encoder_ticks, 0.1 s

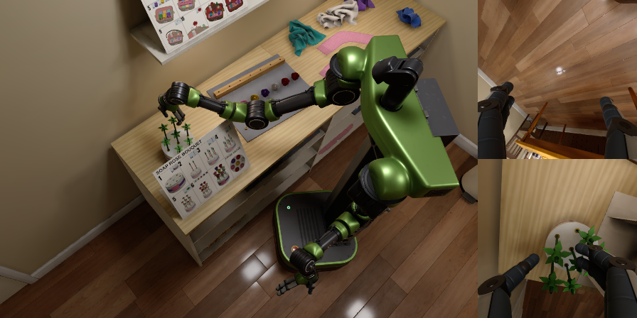R joints 7 49 69 -16 -81 -157, 766 -340 1031, 1 0 -100, -84 55 0, 55, tips 0 -37 145, 12 35 146, -12 35 147. L joints 33 -23 126 -28 -108 -34, 282 427 804, 33 34 -88, -94 6 -33, 126, tips 0 75 145, 12 -74 147, -12 -74 147. Torso joints 605. Base. Camera 546 596 2367, -4 -46 -88, -100 8 1
2133,2604,2834,1863,1129,264,55,0,-37,145,12,35,146,-12,35,147,2426,1783,3479,1731,816,1666,126,0,75,145,12,-74,147,-12,-74,147,605,0,0,2048

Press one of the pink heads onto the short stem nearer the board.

2142,2593,2888,1864,1088,254,54,0,-36,145,12,35,146,-12,35,147,2426,1783,3479,1731,815,1666,126,0,75,145,12,-74,147,-12,-74,147,605,0,0,2048
